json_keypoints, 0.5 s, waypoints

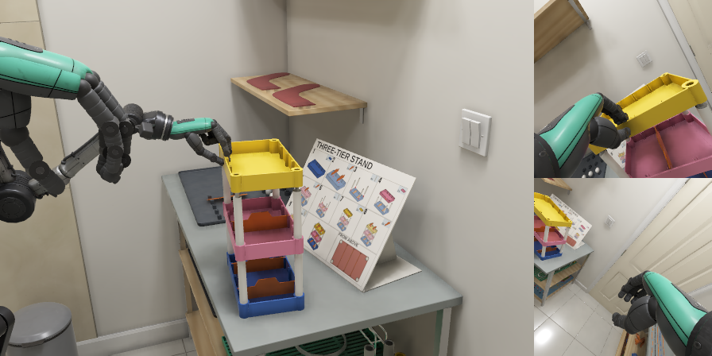R 552 -245 547, 12 11 -99, 75 64 16, 29, tips 15 25 124, 21 69 125, 4 69 125, -12 70 122, -28 72 109. L 460 446 333, 52 17 -84, -74 -39 -54, 0, tips 15 -39 124, 23 -54 126, 7 -54 126, -10 -43 56, -22 -42 51. Base. Camera 814 -630 694, -21 91 -34, 98 21 -4
{"right": {"points": [537.7, -257.8, 665.9, 533.5, -261.1, 543.5, 570.6, -229.4, 551.4], "thumb": [15.1, 24.8, 124.5], "index": [20.9, 69.1, 125.1], "middle": [4.1, 69.5, 124.9], "ring": [-12.4, 70.1, 121.7], "little": [-27.5, 72.1, 109.4]}, "left": {"points": [398.1, 425.4, 433.5, 452.9, 442.3, 327.6, 467.8, 450.1, 338.5], "thumb": [14.8, -39.2, 123.7], "index": [23.3, -53.6, 125.6], "middle": [6.7, -53.7, 125.7], "ring": [-10.0, -43.4, 55.5], "little": [-21.8, -41.7, 50.9]}, "base": [0.0, 0.0, 0.000]}

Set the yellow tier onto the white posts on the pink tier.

{"right": {"points": [537.7, -258.6, 665.6, 533.5, -261.9, 543.2, 570.8, -230.0, 551.1], "thumb": [15.1, 24.9, 124.5], "index": [20.9, 69.0, 125.5], "middle": [4.1, 69.0, 125.4], "ring": [-12.4, 70.0, 121.7], "little": [-27.4, 72.0, 109.4]}, "left": {"points": [397.3, 425.4, 420.1, 452.7, 442.4, 314.5, 467.5, 450.3, 325.4], "thumb": [18.8, -56.2, 117.7], "index": [21.3, -42.6, 120.6], "middle": [5.7, -43.7, 120.7], "ring": [-10.3, -42.8, 55.6], "little": [-21.4, -41.7, 50.9]}}
